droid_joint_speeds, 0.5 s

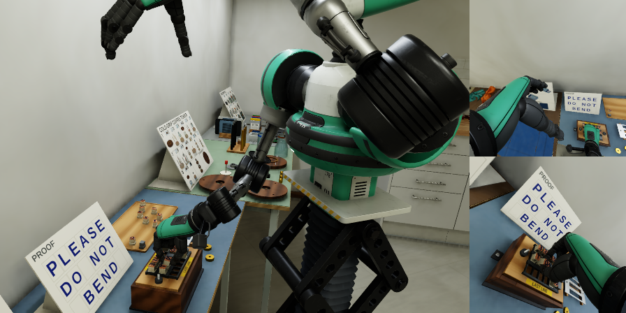R joints 17 9 -55 102 -31 -106 73, 401 -58 104, 5 -24 -97, 85 -50 17, 4, tips 16 33 124, 16 58 125, 7 45 63, -10 42 56, -22 41 51. L joints 102 43 -56 105 83 -95 68, 453 83 596, 0 -35 -94, -100 0 0, 96, tips 15 12 123, 21 -106 124, 4 -106 125, -13 -107 122, -28 -104 102. Torso joints 347. Base. Camera 524 677 611, -34 -89 -31, -94 34 6

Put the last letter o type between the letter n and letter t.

[0.10, -0.12, 0.02, -0.20, 0.06, -0.10, -0.15, 1.00, 0.000, 0.000, 0.000, 0.000, 0.000, 0.000, 0.000, 0.000, 0.000, 0.000, 0.000, 0.000, 0.000, 0.000, 0.000, 0.00, 0.00, 0.00, 0.00, 0.00, 0.00, 0.00, 0.00, 0.000, 0.000, 0.000, 0.000, 0.000, 0.000, 0.000, 0.000, 0.000, 0.000, 0.000, 0.000, 0.000, 0.000, 0.000, 0.000, 0.000, 0.000, 0.000]
